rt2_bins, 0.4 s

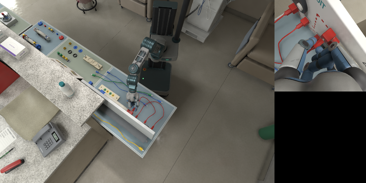R 771 -164 996, 56 4 -83, -28 -93 -24, 3, tips 0 -27 166, -17 0 124, 0 -5 144, 23 0 95. Base. Camera 1176 -29 2247, -40 -9 -91, -15 99 -3

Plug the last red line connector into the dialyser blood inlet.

0 128 128 128 128 128 128 246 128 105 131 128 128 128 128 154 147 128 128 128 128 128 128
